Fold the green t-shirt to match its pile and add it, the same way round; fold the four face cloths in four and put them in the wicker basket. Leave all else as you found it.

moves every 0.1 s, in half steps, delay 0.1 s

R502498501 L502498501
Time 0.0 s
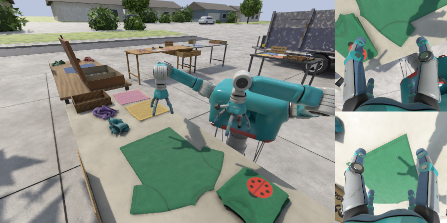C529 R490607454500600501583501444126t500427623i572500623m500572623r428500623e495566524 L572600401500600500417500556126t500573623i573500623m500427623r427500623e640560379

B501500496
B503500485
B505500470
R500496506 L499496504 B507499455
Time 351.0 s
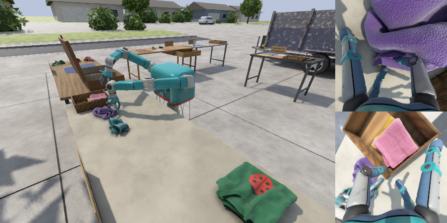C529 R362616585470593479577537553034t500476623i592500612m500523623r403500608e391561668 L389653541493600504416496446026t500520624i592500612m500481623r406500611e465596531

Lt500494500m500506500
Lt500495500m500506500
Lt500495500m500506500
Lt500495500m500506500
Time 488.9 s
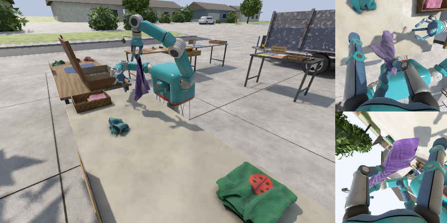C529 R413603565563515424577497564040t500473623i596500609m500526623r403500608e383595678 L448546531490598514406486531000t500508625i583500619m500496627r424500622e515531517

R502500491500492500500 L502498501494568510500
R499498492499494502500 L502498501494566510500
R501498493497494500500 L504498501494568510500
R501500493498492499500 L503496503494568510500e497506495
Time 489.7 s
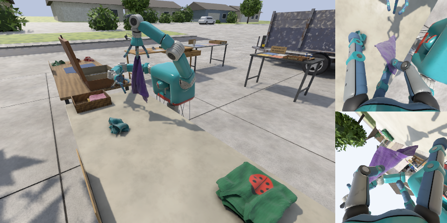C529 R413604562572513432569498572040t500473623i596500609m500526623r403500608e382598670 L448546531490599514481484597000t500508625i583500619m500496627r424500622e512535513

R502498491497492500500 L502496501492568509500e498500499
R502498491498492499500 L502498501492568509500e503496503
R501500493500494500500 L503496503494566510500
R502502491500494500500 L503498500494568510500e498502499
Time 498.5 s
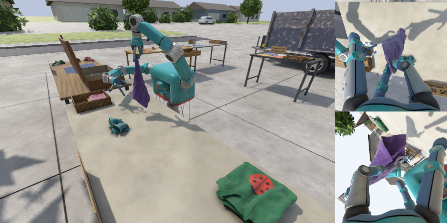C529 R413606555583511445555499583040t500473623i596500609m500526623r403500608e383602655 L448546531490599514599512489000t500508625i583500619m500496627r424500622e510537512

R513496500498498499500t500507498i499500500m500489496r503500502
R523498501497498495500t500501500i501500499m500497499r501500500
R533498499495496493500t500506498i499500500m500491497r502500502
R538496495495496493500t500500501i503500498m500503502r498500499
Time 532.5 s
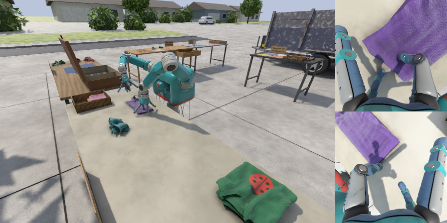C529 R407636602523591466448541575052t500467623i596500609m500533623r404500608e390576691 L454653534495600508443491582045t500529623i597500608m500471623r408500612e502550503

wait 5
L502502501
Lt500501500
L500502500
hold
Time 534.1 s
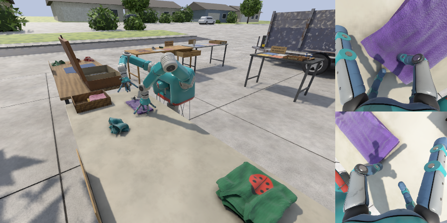C529 R407637602523591467448541575052t500467623i596500609m500533623r404500608e390576691 L454654534495600508443491582039t500527623i597500608m500475623r408500612e502551503

Lt500495500m500504500
Lt500495500m500504500
Lt500495500m500504500
Lt500495500m500504500
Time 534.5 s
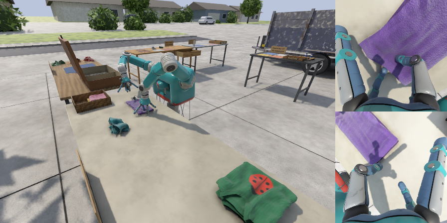C529 R407637602523591466448541575052t500467623i596500609m500533623r404500608e390576691 L454654534495600508443491582030t500522623i597500608m500479623r408500612e502551503

Lt500495500m500504500
Lt500495500m500505500
Lt500501500m500505500
Lm500505500
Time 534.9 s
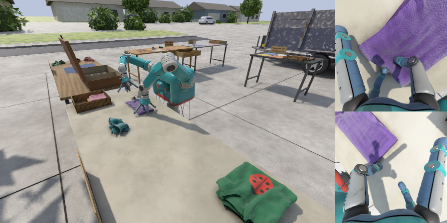C529 R407637602523591466448541575052t500467623i596500609m500533623r404500608e390576691 L454653534495600508443490582021t500517623i597500608m500483623r408500612e502551503

Lm500505500
Lm500506500
Lm500506500
Lm500506500
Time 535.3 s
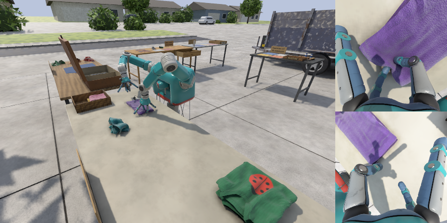C529 R407637602523591466448541575052t500467623i596500609m500533623r404500608e390576691 L454654534495600508443491582017t500518623i597500608m500488624r408500612e502551503

Lm500507499
Lm500508501
Lm500508501
Lm500508500
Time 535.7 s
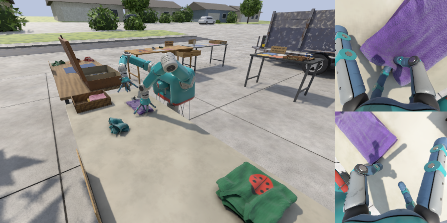C529 R407637602523591466448541575052t500467623i596500609m500533623r404500608e390576691 L454654534495600508443491582011t500518623i597500608m500494625r408500612e502551503

Lt500493497i498500502m500512491r497500497
Lt500486494i495500504m500520484r499500500
Lt500482491i495500504m500525478r503500502
Li495500504m500524481r505500503
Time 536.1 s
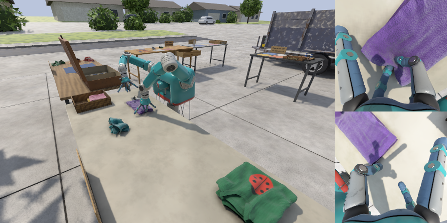C529 R407637602523591466448541575052t500467623i596500609m500533623r404500608e390576691 L454654534495600508443491582006t500518622i595500609m500499624r408500612e502551503

Li495500504r505500504
Li495500504r506500504
Li494500504r506500504
Li494500504
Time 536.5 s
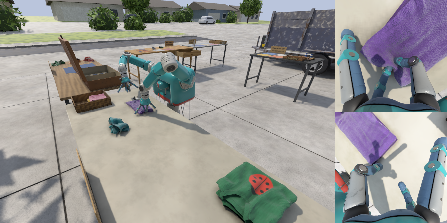C529 R407637602523591466448541575052t500467623i596500609m500533623r404500608e390576691 L454654534495600508443491582005t500516622i589500614m500499624r413500616e502551503

Li494500504r505500503
Li494500503r505500502
Li495500503r504500502
Lr503500502
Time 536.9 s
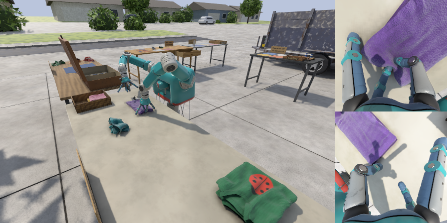C529 R407637602523591466448541575052t500467623i596500609m500533623r404500608e390576691 L454654534495600508443491582005t500516622i582500619m500499624r419500620e502551503

Li496500502r504500502
Li498500501r503500501
Lr501500500
Li499500500r501500500
hold
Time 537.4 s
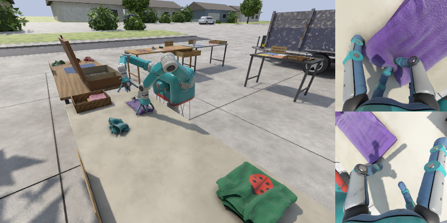C529 R407637602523591466448541575052t500467623i596500609m500533623r404500608e390576691 L454654534495600508443491582005t500516622i577500621m500499624r425500622e502551503

Li498500500
Li498500501
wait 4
L504500495
L508498491
L513494485500500500500
L517492480
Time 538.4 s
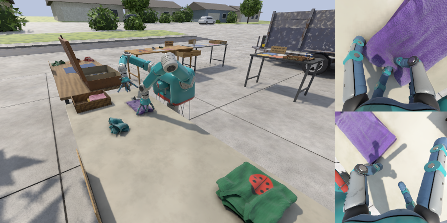C529 R407637602523591466448541575052t500467623i596500609m500533623r404500608e390576691 L454654533495600508443491582004t500516622i575500622m500499624r425500622e503551502

L520490473502500501500e538512467
L523486467503500503500e549516460
L527488462503500503500e555518460
L529490462503500503500e559522458
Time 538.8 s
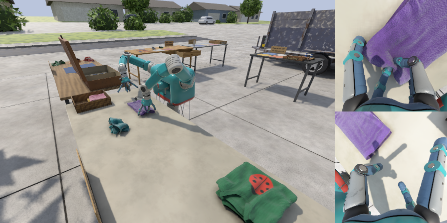C529 R407637601523591467448541575052t500467623i596500609m500533623r404500608e390576691 L458652527494599509443489582004t500516622i575500622m500499624r425500622e511552496

L529490462505500504500e559522464
L528490464505500504500e558524468
L527490465504500501500e560528469
L525488467504500501500
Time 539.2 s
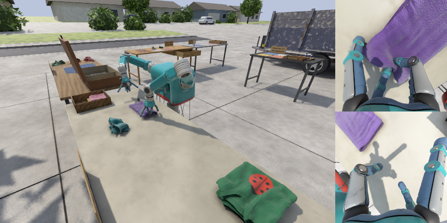C529 R407636601523591466448541575052t500467623i596500609m500533623r404500608e390576691 L464650519491599513444485581004t500516622i575500622m500499624r425500622e524557488

L523478467503500503500
L520468473
L515462482
L509458489
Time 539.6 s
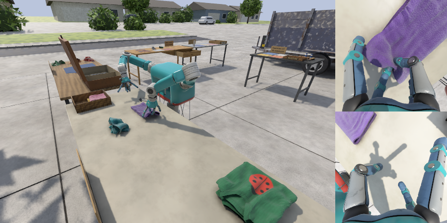C529 R407637601523591467448541575052t500467623i596500609m500533623r404500608e390576691 L469646512490598515444482581004t500516622i575500622m500499624r425500622e536560484

L499456502498500499500
L493458512495500496500
R502498501 L486456522494500495500
L482456527493500496500e472468521
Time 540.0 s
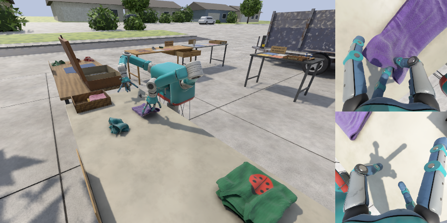C529 R407637601523591467448541575052t500467623i596500609m500533623r404500608e390576691 L469637511491599513444484581004t500516622i575500622m500499624r425500622e539558486

L481460529493500496500
L481466529494500495500
L480472530492500494500
L480476530490500494500
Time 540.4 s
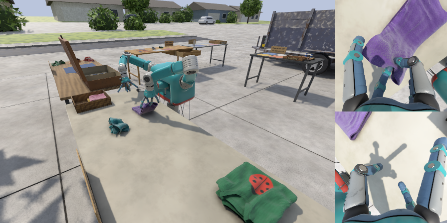C529 R407637602523591466448541575052t500467623i596500609m500533623r404500608e390576691 L465629517495600508443490582004t500516622i575500622m500499624r425500622e532551490

L479476534488500493500
L478478536488500493500
L475482536490500494500
L476484538491502492500e451478540
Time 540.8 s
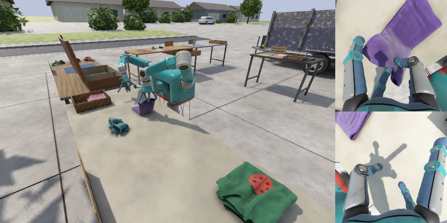C529 R407637602523591467448541575052t500467623i596500609m500533623r404500608e390576691 L460624524500600500443500582004t500516622i575500622m500498624r425500622e522546496

L480488533491500492500
L482492527491500495500
L487494518
L493496512498500499500
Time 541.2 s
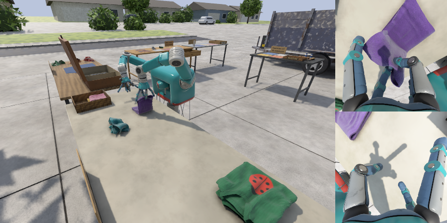C529 R407637602523591467448541575052t500467623i596500609m500533623r404500608e390576691 L456622531505600493444509582004t500515622i575500622m500498624r425500622e513542504

hold
hold
hold
hold
Le496512489
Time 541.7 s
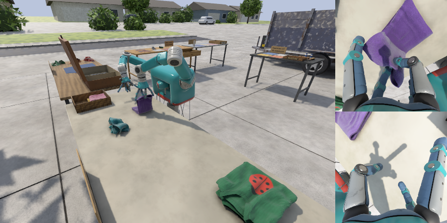C529 R407637601523591467448541575052t500467623i596500609m500533623r404500608e390576691 L454622532506600492444510582004t500515622i575500622m500498624r425500622e511542505

Le495526475
Le494534469
L502498501e493536471
L500498503498500499500e490532478
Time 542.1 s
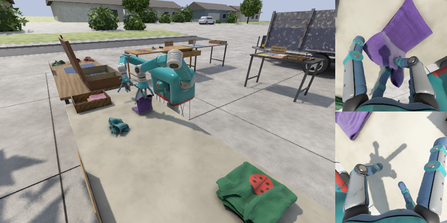C529 R407637601523591466448541575052t500467623i596500609m500533623r404500608e390576691 L454622532506600492444510582004t500515622i575500622m500498624r425500622e510547501

L498498506497500497500e485522490
L493500512493500496500e475510508
L487504518490500494500
L484508523486500491500
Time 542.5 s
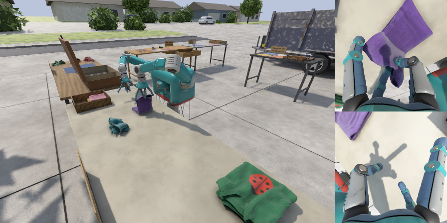C529 R407637601523591467448541575052t500467623i596500609m500533623r404500608e390576691 L454623533508599489444513582004t500515622i575500622m500498624r425500622e507551499

L481512529483500489500
L481516529482500487500
L481520529483500489500
L481524529483500489500
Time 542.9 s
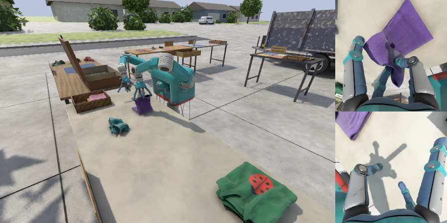C529 R407637602523591467448541575052t500467623i596500609m500533623r404500608e390576691 L450626539516596478445527579004t500515621i575500622m500498624r425500622e495551508

L483528530483502489500
L483532530483502489500
L484534526482500490500
L485536524482500490500m500526480
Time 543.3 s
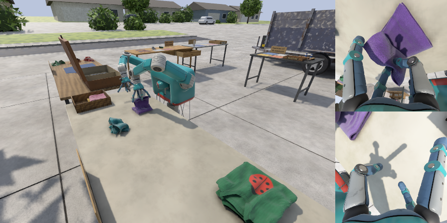C529 R407637602523591467448541575052t500467623i596500609m500533623r404500608e390576691 L446632545524591466449541575004t500514621i575500622m500498625r425500622e483555519

L485538524485500490500
L486542522486500491500
L488540521488500493500e464534549
L491534516490500494500e472532539
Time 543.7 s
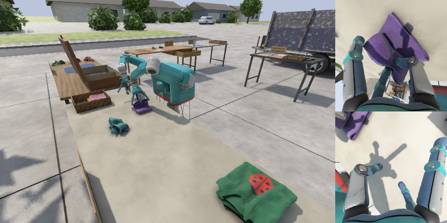C529 R407637602523591467448541575052t500467623i596500609m500533623r404500608e390576691 L442641549531584456452554569003t500514621i575500622m500497625r425500622e473563530

L495522512492500494500e482528521
L498512506e489524504
hold
L502500501
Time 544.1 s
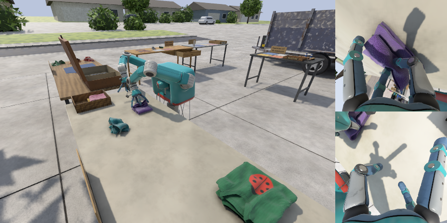C529 R407637601523591466448541575052t500467623i596500609m500533623r404500608e390576691 L441647552535580451455560566003t500514621i575500622m500497625r425500622e469569535

L502498501
hold
L502498501t500489494i502500499m500524482r498500499
L500502503t500494498i509500495m500510491r491500495e496510499
L499504504t500501501i512500494m500493497r482500490e495514496
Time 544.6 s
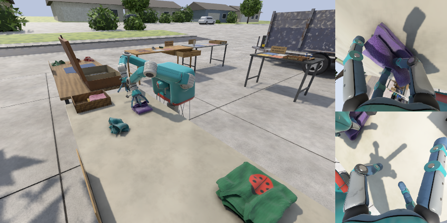C529 R407637602523591467448541575052t500467623i596500609m500533623r404500608e390576691 L441647552534580451455560566004t500514621i575500622m500497625r425500622e469569535

Lt500504502i515500491m500486498r485500491
Lt500506503i512500492m500486498r489500492
Lt500505503m500488500
L496498507502500501500t500502501m500495501
